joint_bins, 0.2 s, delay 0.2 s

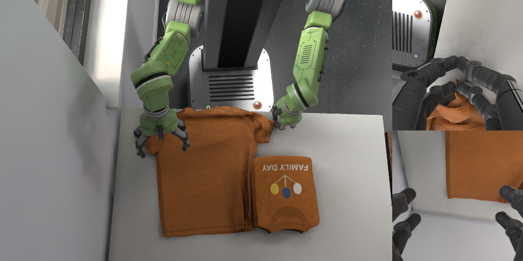R joints 17 -14 45 97 136 136 17, 499 -298 250, 37 0 -93, -13 99 -5, 99, tips 18 -57 147, 18 58 147, -18 58 147, -18 -58 147. L joints -19 -18 27 85 142 115 -9, 380 96 25, 0 0 -100, 98 19 0, 0, tips 18 4 147, 18 -5 148, -18 -9 148, -18 6 148. Torso joints 807. Base. Camera 705 -216 1203, -25 1 -97, 5 100 0

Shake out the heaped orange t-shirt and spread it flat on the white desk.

128 128 128 128 128 128 128 201 128 128 128 128 128 128 128 128 128 128 128 128 128 128 128 128 128 128 128 0 128 128 128 128 128 128 128 128 128 128 128 128 128 128 128 128
